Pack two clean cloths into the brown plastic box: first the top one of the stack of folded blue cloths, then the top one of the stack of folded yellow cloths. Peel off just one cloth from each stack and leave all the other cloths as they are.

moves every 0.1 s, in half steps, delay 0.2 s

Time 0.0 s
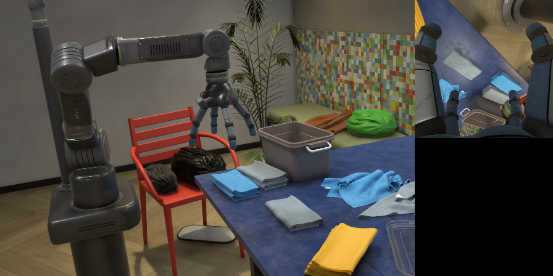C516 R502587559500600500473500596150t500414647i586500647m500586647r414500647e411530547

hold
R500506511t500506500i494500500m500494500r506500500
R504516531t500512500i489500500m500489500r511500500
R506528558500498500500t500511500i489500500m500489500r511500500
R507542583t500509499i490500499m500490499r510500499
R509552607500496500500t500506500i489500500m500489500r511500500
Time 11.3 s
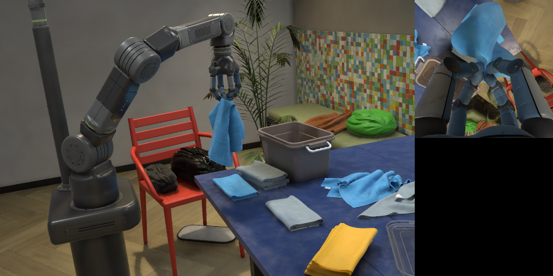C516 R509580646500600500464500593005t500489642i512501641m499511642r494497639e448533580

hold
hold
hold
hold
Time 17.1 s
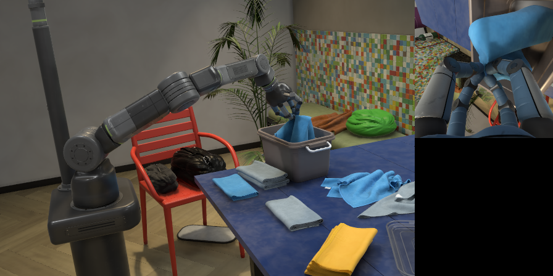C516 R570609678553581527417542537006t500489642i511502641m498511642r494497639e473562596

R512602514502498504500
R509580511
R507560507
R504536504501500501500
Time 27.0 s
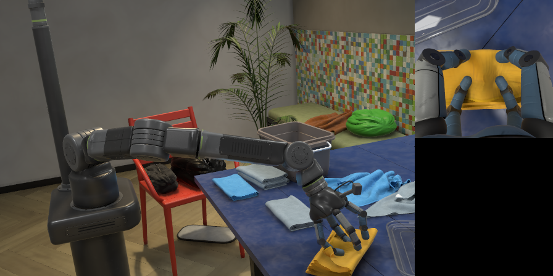C516 R574650512544584470411538476057t500461647i536500646m506534645r465494645e457580538

R496510502t500505499i494500499m494494499r506506499
R494512503501500501500t500501500i500500501m494502502r498506502
Rt500503501i498500501m494499502r502507502
R496510502t500503501i498500501m494499502
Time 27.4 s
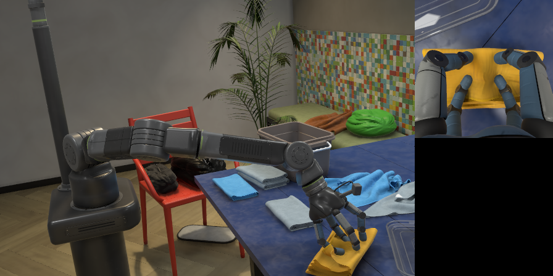C516 R574650513544585470411537476046t500468646i531500646m506530645r469493645e457580538

R494510503500500503500m494498501r503507501
Rt500506500i495500500m494496501r504507501
R493510502t500504500r505507501
R494510503500500503500t500505500i496500500m493496500
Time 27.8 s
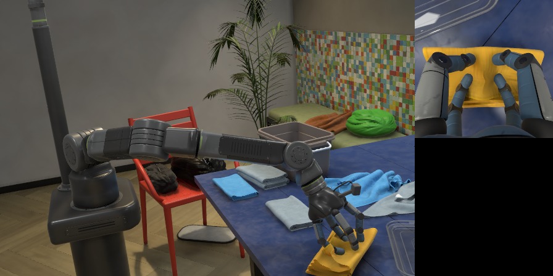C516 R573650513544585471410537476041t500472647i528500646m506528646r470493646e456580538

R494508503i497500500m493495500r505508500
R496508502t500504500i495500500m493495500r506508500
R494508500501500501500r506508500
R496508502t500504500i495500500m494495500r505507500
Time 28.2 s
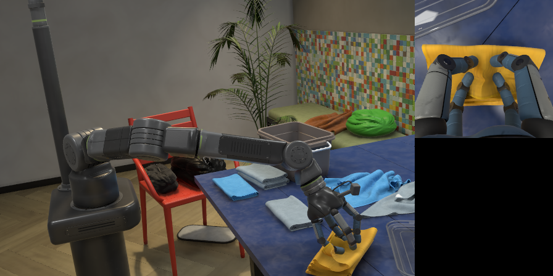C516 R573650513543586471410536476032t500477647i524500646m506525646r474492647e456579538

R494508503503500503500m494495500r504506501
R496508504t500512494i483500492m494484493r515505493
R496508504t500524486i467500478m495469480r531504480
R497508503t500531478i459499466m496460468r539504468
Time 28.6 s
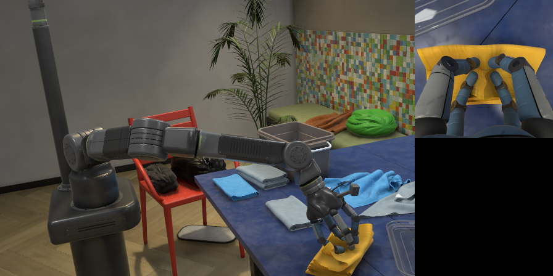C516 R572651514542586471410536476023t500481647i520500647m505520646r481496646e456579537

R497506503t500526481i465500470m498466472r532502473
R496506502501500501500m499467474
Rt500525482i466500472r531501475
R497506503502500504500
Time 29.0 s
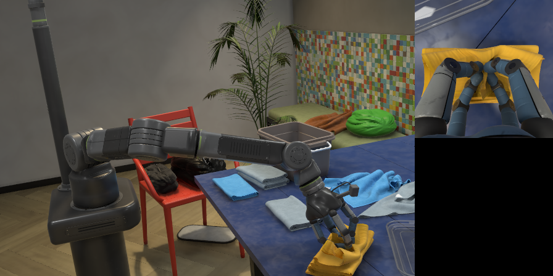C516 R571651514542586471410536476007t500488643i511500643m501511642r491499641e456579537

hold
R499504504
hold
hold
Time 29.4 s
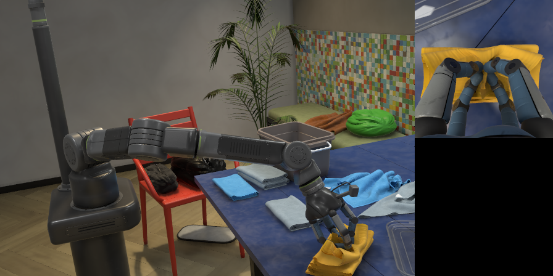C516 R571651514541587472409535476007t500488644i511500643m501511642r491499641e456579537

R499504501
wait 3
R499504501
hold
hold
R499494501
R499484501500500500500
R499468501501500499500
R499454499500500497500
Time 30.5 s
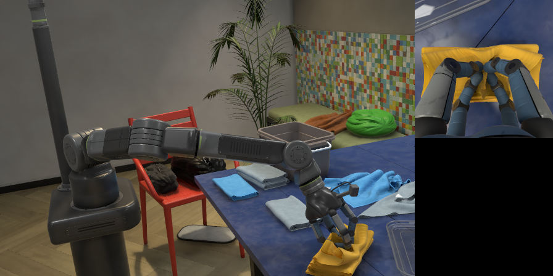C516 R571651514541587472409535476007t500488644i511499643m501510642r491499641e456579537

R500430500500500494500e484460499
R500406500498500493500
R500376500498500490500t500525482
R499356499498498487500
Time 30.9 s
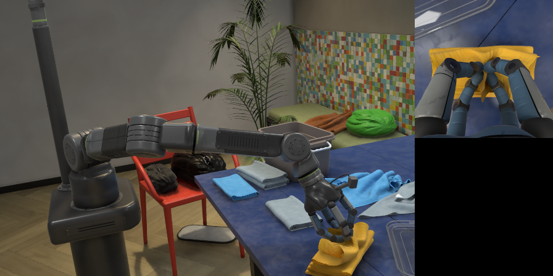C516 R571644514542586472410536476005t500489643i510500643m502510642r492498641e454576537

R499340501498498487500i466500471
R499334501498498487500e472436512
R499330501497498486500e478438518
R499330501498498484500e482442522
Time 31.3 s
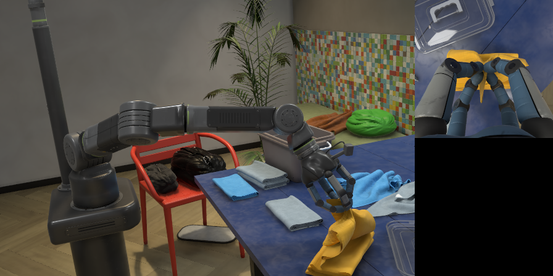C516 R571622514548583471412542475005t500489643i510500643m502510642r492498641e450566537

R497330500498498484500e488450524
R499332499497498486500e495458528
R500340500498498487500e502464532
R499350501498498487500
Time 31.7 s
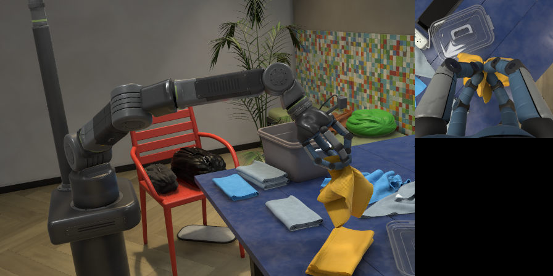C516 R571594514554579471416548474005t500489643i510500643m502510642r492498641e446557540

R499368501500498489500
R499386499498500490500
R500406500498500493500
R500426500498500493500
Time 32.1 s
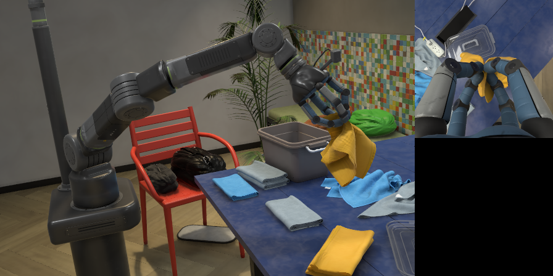C516 R571568514560574471420554473005t500489643i510500643m502510642r493498641e447552546

R500452500
hold
hold
hold
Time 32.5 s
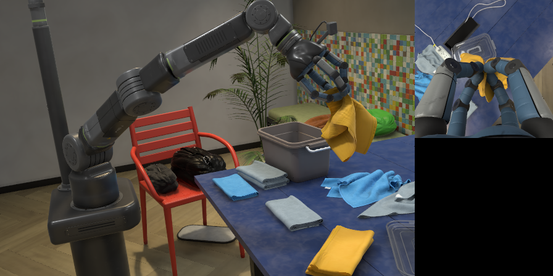C516 R571555514563572471423557472005t500489643i510500643m502510642r493498641e451550551

R500500500
hold
hold
hold
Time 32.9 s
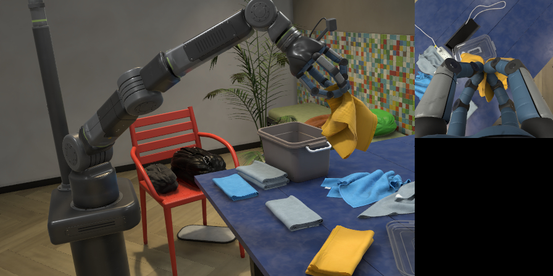C516 R571554514564571471423557472005t500489643i510500643m502510642r493498641e451550552

hold
hold
hold
hold
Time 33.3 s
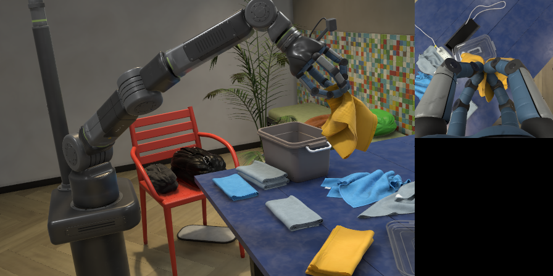C516 R571554514564571471423557472005t500489643i510500643m502510642r493498641e451550552

hold
hold
hold
hold
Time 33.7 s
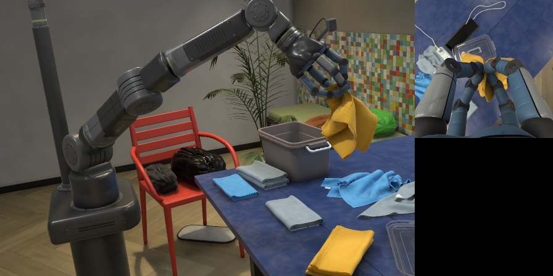C516 R571554514564571471423557472005t500489643i510500643m502510642r493498641e451550552

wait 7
R499500516499496501500
R500502535499494501500
R497502561500490503500
R498504581500486503500
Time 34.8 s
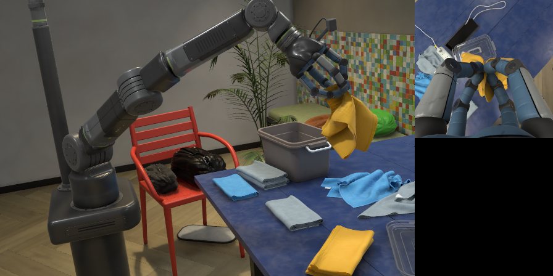C516 R571554515564572471423557472005t500489643i510500643m502510642r493498641e451550552

R497504608500480503500e469472498
R498506630499476504500
R496508653499472504500
R495510663500470506500
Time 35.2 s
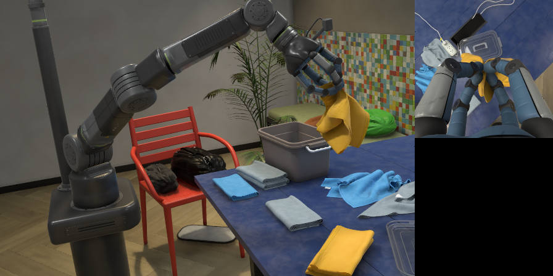C516 R571554527564572475424556466005t500489643i510500643m502510642r493498641e447547550

R493508670500468503500e486478515
R493510670500468503500e495480520
R495508671499468501500
R495510671500468500500
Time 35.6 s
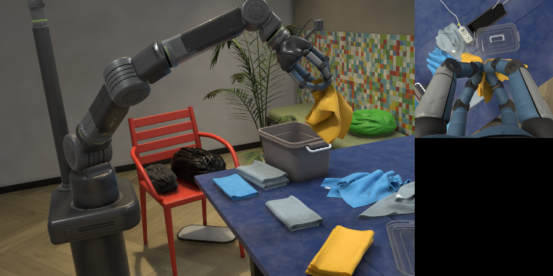C516 R570556553566574485429554454005t500489643i510500643m502510642r493498641e444543552

R495510671500468500500
R495510671499468499500
R495508671499468499500e522496538
R495508671498468496500e525496540
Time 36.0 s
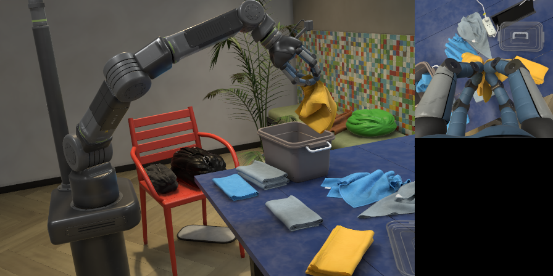C516 R569557581567574497439553442005t500489643i510500643m502510642r493498641e444540555

R496508670498468496500e530498544
R496510670500468494500e532504547
R495510671498468493500
R495510671498470493500
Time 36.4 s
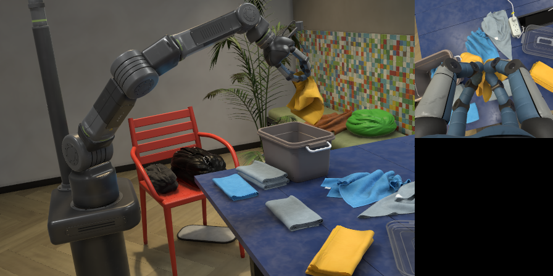C516 R568559610568573508451553431005t500489643i510500643m502510642r493498641e448540562

R495510671498470490500
R496510670498470490500
R496510667500470489500
R495510663500472489500e536518575
